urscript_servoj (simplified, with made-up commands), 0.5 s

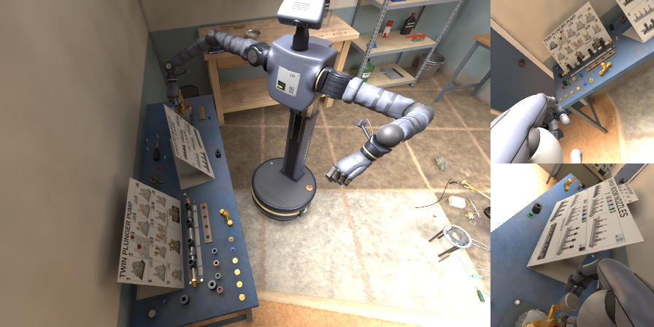R joints 8 91 -34 68 142 -63 -92, 395 -603 963, 0 0 -100, 65 76 0, 30, tips 15 24 124, 24 70 125, 6 69 125, -10 41 61, -21 39 56. L joints 110 100 -94 109 104 -71 -19, 419 460 1154, 0 0 -100, -88 48 0, 23, tips 17 -21 106, 16 -73 108, 6 -44 74, -10 -40 66, -21 -39 60. Torso joints 773. Base. Camera 998 563 1860, -45 -45 -77, -68 73 -4
right: servoj([0.1478, 1.5965, -0.5884, 1.1872, 2.4833, -1.1000, -1.6114])
right: rq_move(174)
right: set_thumb([0.015, 0.024, 0.124])
right: set_index([0.024, 0.070, 0.125])
right: set_middle([0.006, 0.069, 0.125])
right: set_ring([-0.010, 0.041, 0.061])
right: set_little([-0.021, 0.039, 0.056])
left: servoj([1.9253, 1.7380, -1.6363, 1.9000, 1.8155, -1.2418, -0.3312])
left: rq_move(194)
left: set_thumb([0.017, -0.021, 0.106])
left: set_index([0.016, -0.073, 0.108])
left: set_middle([0.006, -0.044, 0.074])
left: set_ring([-0.010, -0.040, 0.066])
left: set_little([-0.021, -0.039, 0.060])
set_torso([0.773])
set_base([0.000, 0.000, 0.0000])

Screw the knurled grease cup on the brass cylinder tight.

right: servoj([0.6594, 1.2199, -0.5311, 0.8139, 1.8166, -1.8393, -2.0875])
right: rq_move(173)
right: set_index([0.024, 0.069, 0.125])
right: set_middle([0.006, 0.070, 0.125])
right: set_ring([-0.010, 0.041, 0.064])
right: set_little([-0.022, 0.039, 0.060])
left: servoj([1.9255, 1.7395, -1.6363, 1.8999, 1.8162, -1.2421, -0.3329])
set_base([0.000, 0.000, 0.0004])
